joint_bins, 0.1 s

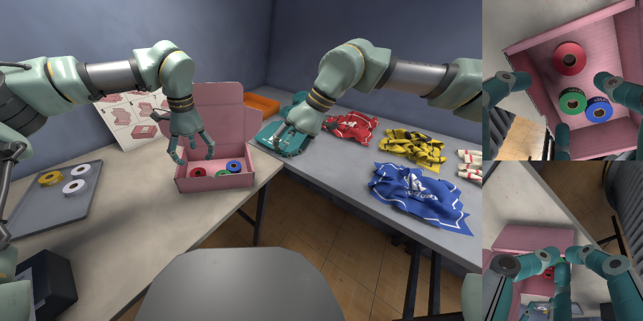R joints 115 43 -99 105 -89 87 57, 481 -133 996, 6 35 -93, -93 37 8, 8, tips 0 -12 147, 10 6 147, -11 6 147. L joints 112 30 -97 96 -108 112 44, 497 135 973, 0 0 -100, 96 27 0, 72, tips 0 44 147, 38 -22 147, -38 -22 146. Torso joints 250. Base. Camera 110 -2 1292, 74 -2 -67, -2 -100 0

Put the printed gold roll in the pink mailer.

128 128 128 128 128 128 128 15 128 128 128 128 128 128 128 128 128 130 138 125 129 127 130 128 135 128 129 128 129 127 128 128 128 128 128 128 128 128
